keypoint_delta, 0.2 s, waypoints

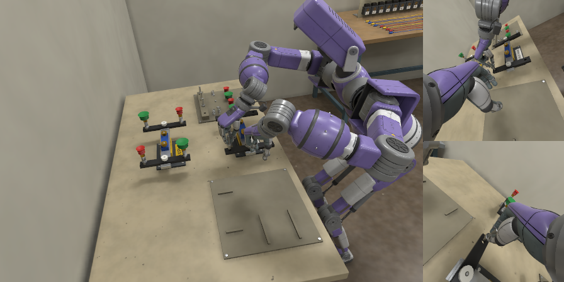R 3 701 928, -6 100 -1, -95 -7 -30, 0, tips 16 37 125, 16 57 126, 6 44 65, -10 42 57. L 99 629 755, 0 100 -1, 50 0 -87, 42, tips 15 -18 124, 24 -75 126, 6 -75 125, -10 -40 66. Base. Camera 825, -6 60 80, 100 9 0

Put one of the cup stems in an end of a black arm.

R500500500500499500500499500t501509498i501491497m500500501r500500500 L500500500498500504503500496t500500500i500500500m500500500r500500500 B500500500
